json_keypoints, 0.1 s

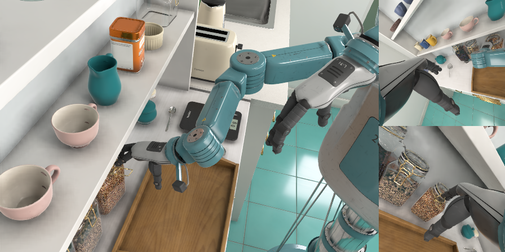R 643 -319 188, 14 -21 -97, 54 -80 26, 96, tips 15 -12 123, 21 106 124, 4 106 125. L 469 -55 487, 0 0 -100, -100 0 0, 96, tips 15 12 123, 21 -106 124, 4 -106 125. Camera 873 180 857, -44 -60 -67, -85 52 9
{"right": {"points": [626.3, -293.5, 303.7, 612.2, -272.4, 172.9, 674.6, -365.6, 202.6], "thumb": [15.0, -12.0, 123.1], "index": [21.2, 105.6, 124.2], "middle": [4.0, 106.0, 125.3]}, "left": {"points": [469.3, -55.1, 607.4, 411.3, -55.1, 487.4, 527.3, -55.1, 487.4], "thumb": [15.2, 12.0, 123.1], "index": [21.2, -105.7, 124.2], "middle": [4.1, -106.2, 125.3]}}

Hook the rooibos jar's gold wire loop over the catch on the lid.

{"right": {"points": [631.3, -299.5, 298.7, 617.5, -278.6, 167.8, 679.9, -371.6, 197.7], "middle": [4.0, 106.3, 125.3]}, "left": {"points": [469.5, -55.1, 607.3, 411.4, -55.2, 487.3, 527.4, -55.2, 487.3]}}
